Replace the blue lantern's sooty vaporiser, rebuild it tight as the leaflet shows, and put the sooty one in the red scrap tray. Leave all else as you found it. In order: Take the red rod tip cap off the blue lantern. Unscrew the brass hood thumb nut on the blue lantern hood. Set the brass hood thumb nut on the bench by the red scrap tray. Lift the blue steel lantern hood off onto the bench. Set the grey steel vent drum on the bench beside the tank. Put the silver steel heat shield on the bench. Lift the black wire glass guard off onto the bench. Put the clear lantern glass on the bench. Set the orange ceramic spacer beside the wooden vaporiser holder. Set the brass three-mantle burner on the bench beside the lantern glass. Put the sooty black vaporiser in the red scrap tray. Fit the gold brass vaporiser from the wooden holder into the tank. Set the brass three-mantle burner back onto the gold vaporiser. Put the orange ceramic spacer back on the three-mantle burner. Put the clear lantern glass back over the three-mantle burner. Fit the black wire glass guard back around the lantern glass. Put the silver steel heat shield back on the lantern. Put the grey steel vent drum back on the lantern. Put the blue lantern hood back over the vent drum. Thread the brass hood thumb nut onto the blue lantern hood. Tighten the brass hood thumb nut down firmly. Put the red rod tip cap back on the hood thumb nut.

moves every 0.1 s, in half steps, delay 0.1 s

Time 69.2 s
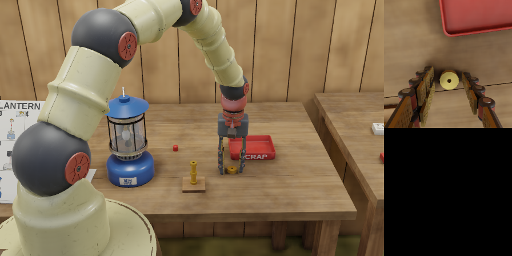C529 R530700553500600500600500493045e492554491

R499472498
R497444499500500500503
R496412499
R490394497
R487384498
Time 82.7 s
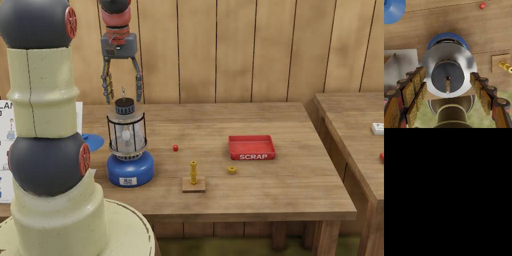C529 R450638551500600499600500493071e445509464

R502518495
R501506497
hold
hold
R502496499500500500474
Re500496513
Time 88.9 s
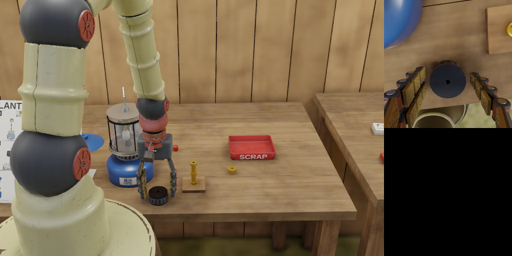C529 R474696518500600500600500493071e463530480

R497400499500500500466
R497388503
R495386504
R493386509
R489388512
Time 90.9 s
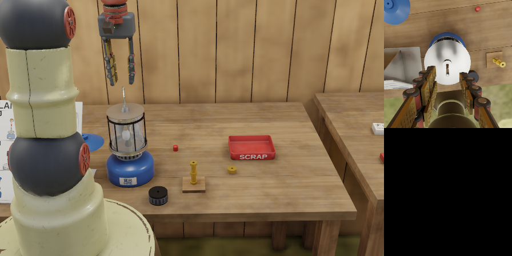C529 R450622551501600499600499493037e444503458

hold
hold
hold
R501516497
R501536497
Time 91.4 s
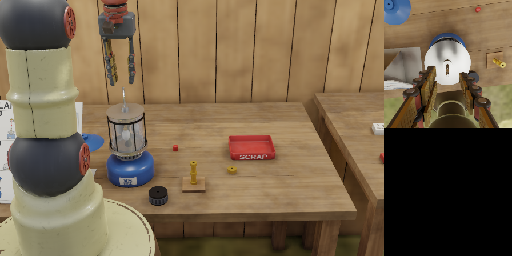C529 R450622551501600500600499493037e444503458

R501560497
R502572499
R501570497
R501554497
R502536493
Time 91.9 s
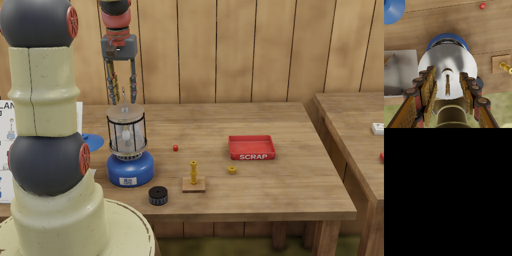C529 R450639551501600499600499493037e445508465

R502520495
R501508497
hold
hold
R501496497500500500474
hold
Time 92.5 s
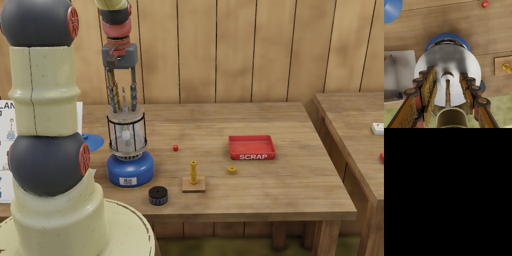C529 R450644551501600500600499493037e445510467

hold
hold
hold
hold
hold
hold
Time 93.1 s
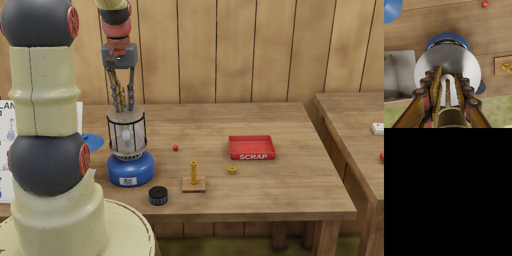C529 R450644551501600500600499493020e445510467

hold
hold
hold
hold
R501480497
R501460497
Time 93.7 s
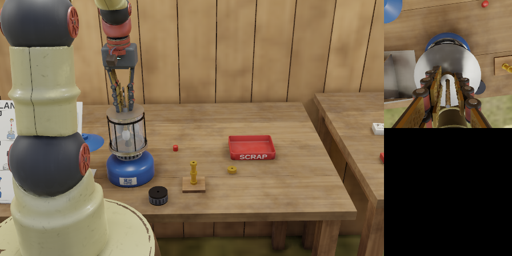C529 R450643551501600500600499493020e445510467

R501436497
R503424497
R502424499
R502432499
R502450499
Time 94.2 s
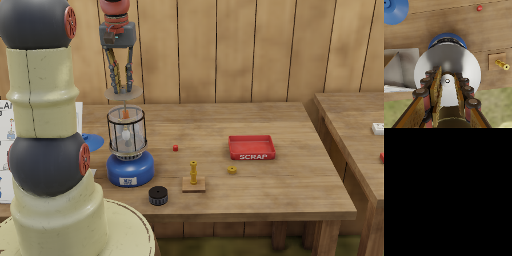C529 R450627551501600500600499493020e444505460

R502466499
R501484497
hold
R501496497
hold
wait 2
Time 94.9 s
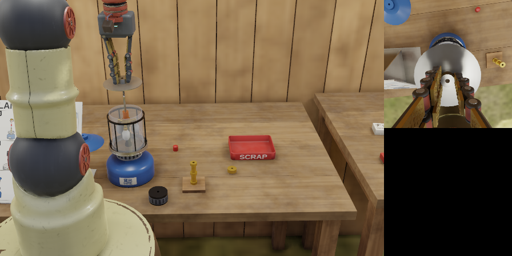C529 R450621551501600500600499493020e444503457

R524496496
R549498494
R578498494
R599500493
R609502491
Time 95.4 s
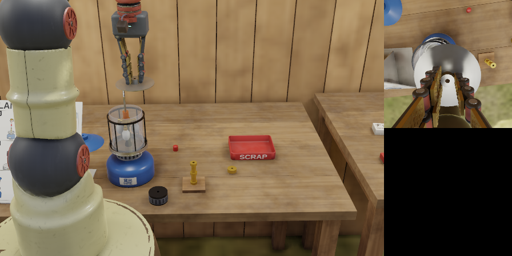C529 R462621550500600500600500493020e447503457

R609504490
R609506490
R609508491
R607512492
R607516492
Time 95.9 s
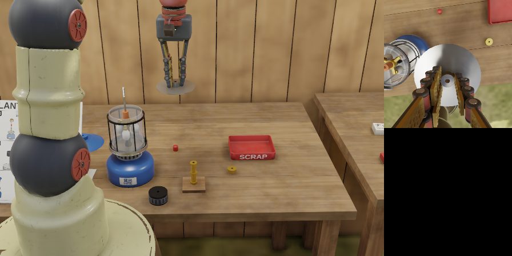C529 R491624549499600500600501493020e458506460

R605520491
R605522491
R603526492
R600530490
R599536491
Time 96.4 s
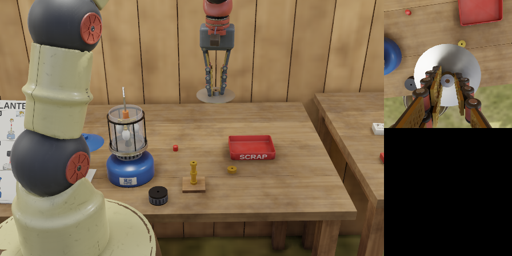C529 R519630547499600500600501493020e472512465

R597542492
R593548493
R588556492
R582562492
R576570494
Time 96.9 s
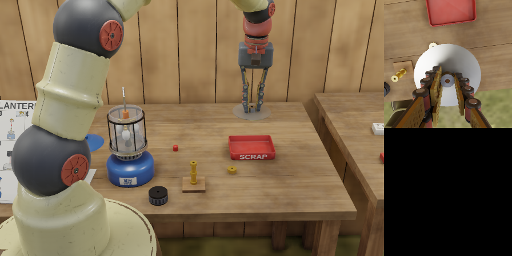C529 R545644546499600500600501493020e487523471

R570576495
R561584493
R551590495
R543596496
R531600498
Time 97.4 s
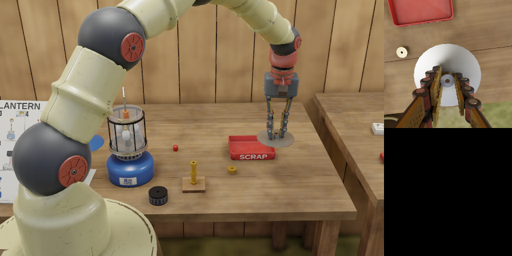C529 R563667544499600499600501493020e502540477

R522602497
R512600498
R506592498
R500574500
R496554499
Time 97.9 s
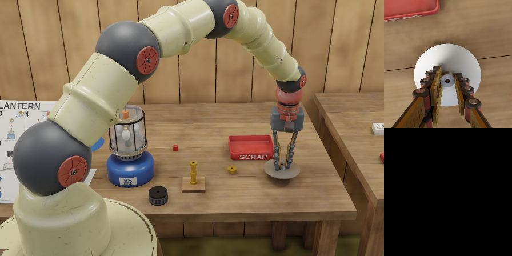C529 R568693544500600499600500493020e510558482

R496532499
R496518499502500499517
hold
R497498499
hold
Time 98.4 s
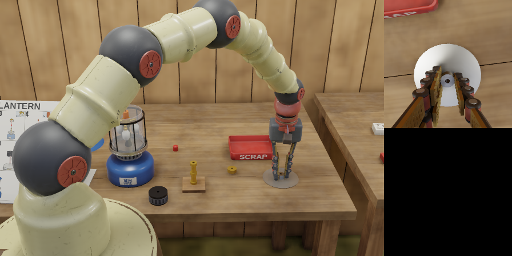C529 R568700544500600500600500493020e511564484

hold
hold
hold
hold
hold
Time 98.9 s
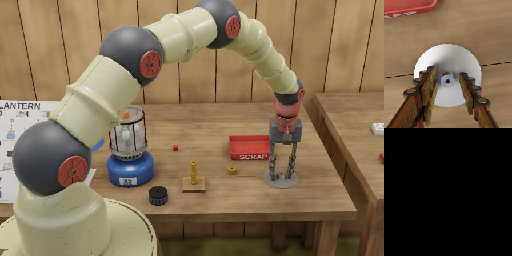C529 R568700544500600500600500493037e511564484

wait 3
R495494498
hold
hold
R497496499
hold
R497492499
R499474498
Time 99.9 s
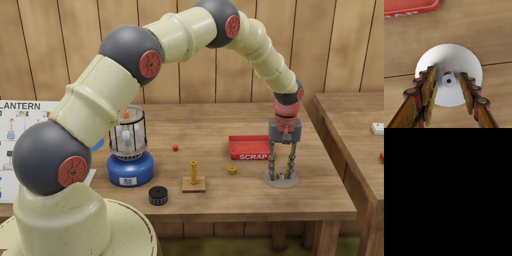C529 R567700544500600500600500493037e511564484

R497450499500500500540
R495418498500500500540
R489398498500500500540
R480386498500500500540
R472388499498500501540
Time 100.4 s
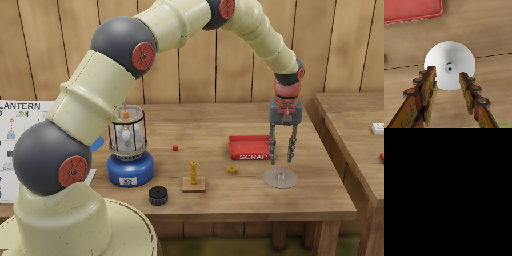C529 R566682544500600501600500493039e508553481

R462392501498500501540
R454396501498500501540
R444400503498500501540
R433406502499500503540
R422414502501500502540
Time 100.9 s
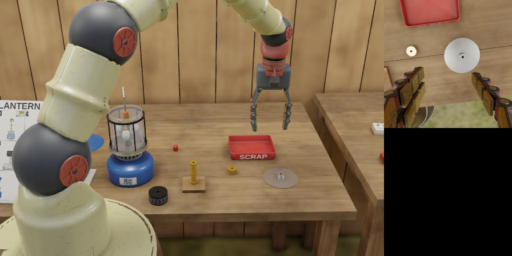C529 R554655545501600500600499493080e497534475

R416422502500500500540
R410430504498500501539
R405436506
R400444505
R395450503
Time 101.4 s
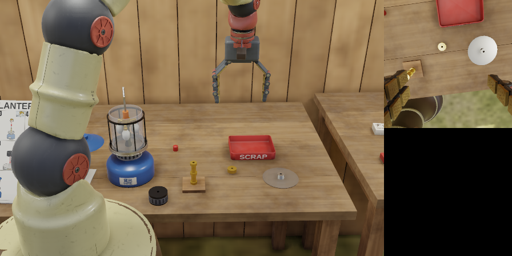C529 R531637547501600500600499493124e481519469

R393458503
R391462504
R389468505
R389472505
R389476505
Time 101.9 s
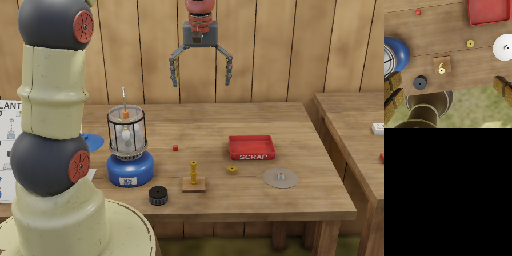C529 R503627548501600500600499493132e466510462

R387478505
R387482505
R387486505
R387488505
R389490505
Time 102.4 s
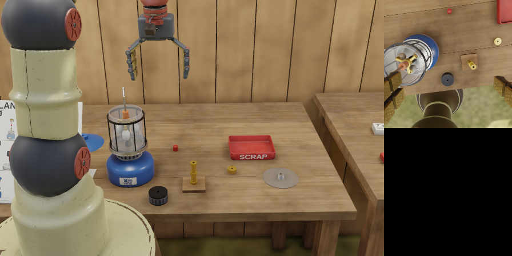C529 R474623550502600500600498493132e453505458

R398494504
R412496503
R437498503
R460498501501500504500
R483498500
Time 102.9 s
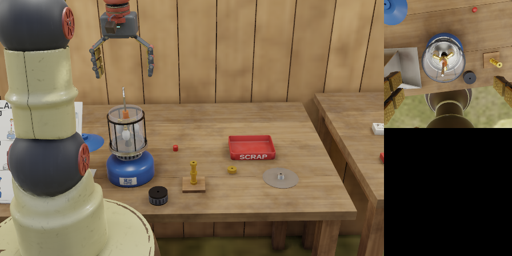C529 R451622551502600500600498493132e445504457

hold
hold
hold
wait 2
R503498497
hold
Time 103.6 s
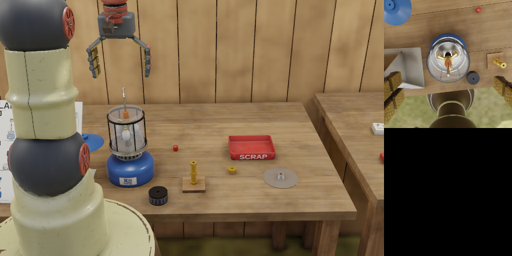C529 R450622551500600500600500493132e444504457

hold
hold
R502516499
R502538499
R503564497
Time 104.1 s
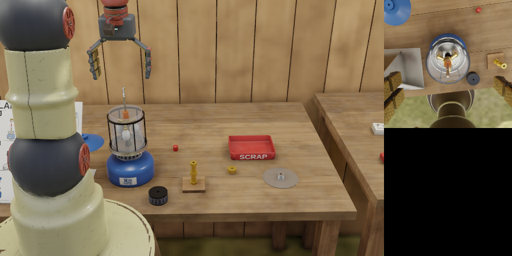C529 R450624551500600500600500493132e444504458

R501576497
R501584497
R501584497
R503572497
R502556495
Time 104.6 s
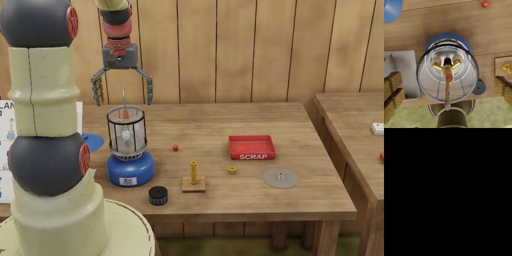C529 R450646551500600500600500493132e445511467

R501536497
R501522496
Re501504521
R501500497
hold
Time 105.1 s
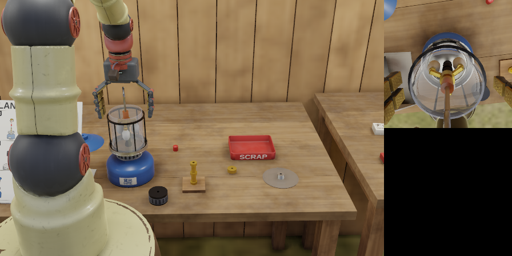C529 R450654551500600500600500493132e445515472

R501498497500500500472
hold
hold
hold
hold
hold
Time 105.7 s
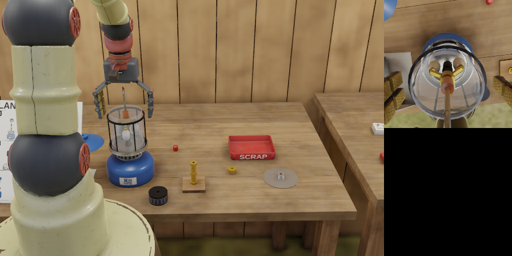C529 R450654551500600500600500493129e445514472

hold
hold
hold
hold
hold
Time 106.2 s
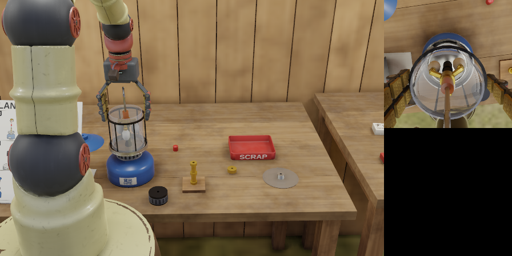C529 R450654551500600500600500493112e445514472

hold
R502484499
R502468499
R501444497
R501426496
R501412497
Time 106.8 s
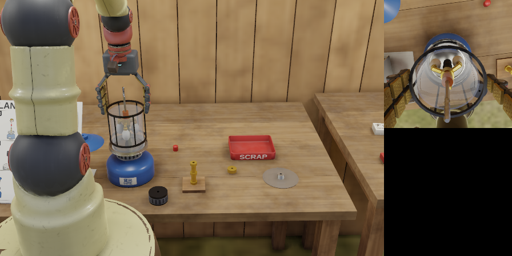C529 R450646551500600501600500493112e445512469

R502406499
R502406499
R502406499
R501406497
R502404499
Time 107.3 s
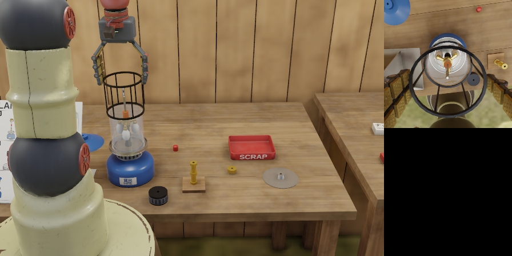C529 R450622551500600501600500493112e444504458

R501412497
R501424497
R502444499
R504464499
R503482497
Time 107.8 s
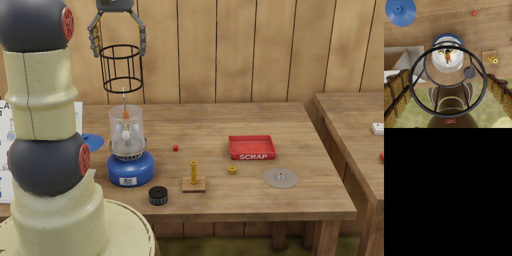C529 R450603551500600500600500493112e444500451

hold
R501496497
hold
R503496497
R519488493
R542482485
R570486476
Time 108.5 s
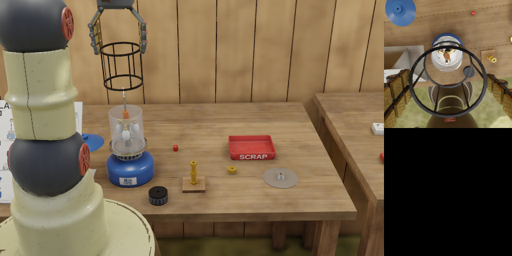C529 R451602551501600500600499493112e444499450

R595496469
R607502467
R606506465
R604514466
R603520466
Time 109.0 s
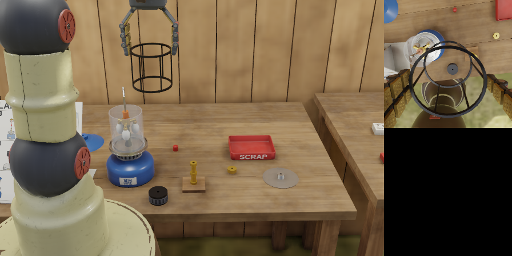C529 R475601544499600500600501493112e451498446

R601526467
R599532468
R597540468
R593546470
R588556472
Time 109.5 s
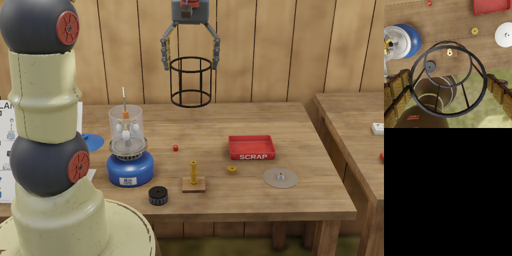C529 R502610535499600500600501493112e460500447

R580566474
R572574477
R564582478
R554588479
R545594482
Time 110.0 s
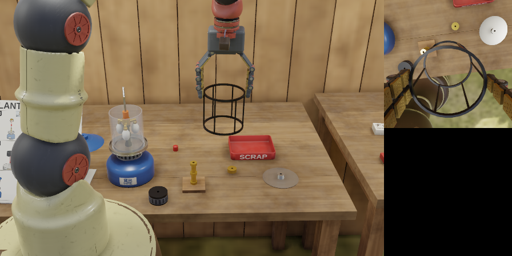C529 R523628529499600500600501493112e472507454

R535598486
R528602490
R523604492
R515604495
R507600495
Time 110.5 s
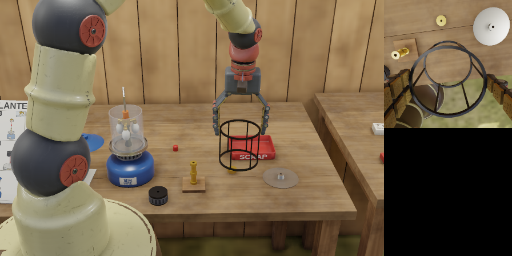C529 R533656526499600500600501493112e483518463

R503594497
R499576498
R497556499
R495534498
R495518498499500498520
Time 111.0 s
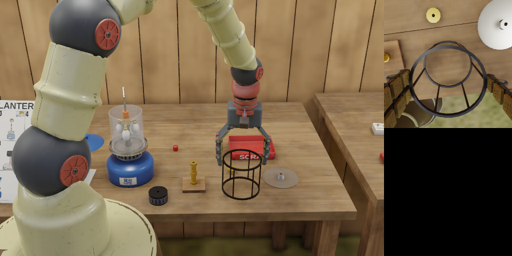C529 R535679525500600500600500493112e491530471

R497506499
hold
hold
hold
hold
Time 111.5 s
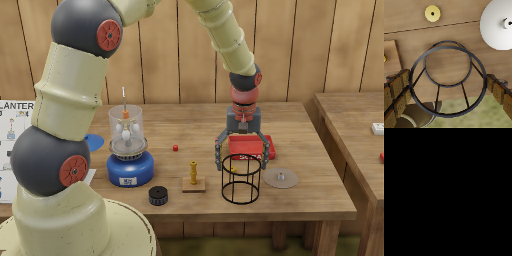C529 R534681525500600500600500493114e491532472

R497494499502500499500
hold
hold
hold
hold
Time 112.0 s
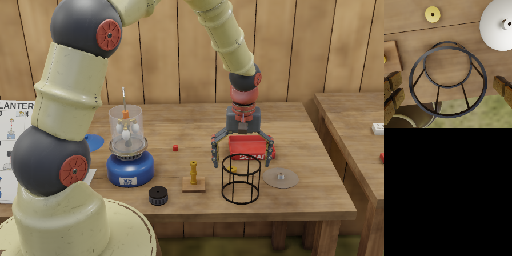C529 R534681525500600500600500493132e491532472

hold
hold
R495496498
hold
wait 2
R497476499
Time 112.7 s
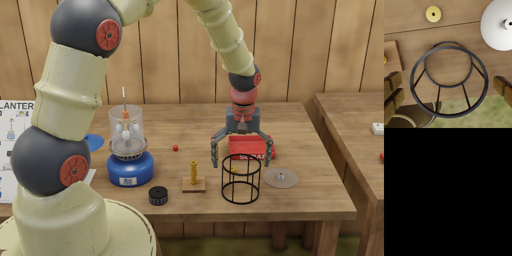C529 R534681525500600500600500493132e491532472

R497450499500500500487
R494420500
R487402500
R479392505
R467394507
